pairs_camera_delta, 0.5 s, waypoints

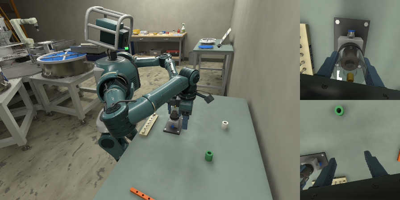R 157 93 690, 5 87 49, -31 48 -82, 62. L 151 80 963, 5 87 49, 86 21 -46, 54. Base. Camera 645, -5 -87 -49

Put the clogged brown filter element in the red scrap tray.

R: position x=+0 y=+1 z=+0 rotation rx=-0.3 ry=-0.7 rz=-0.6 | L: position x=-1 y=-9 z=-5 rotation rx=+0.1 ry=-0.2 rz=-0.2 grip=-10 | base forward=+0 left=+0 turn_left=+0.0
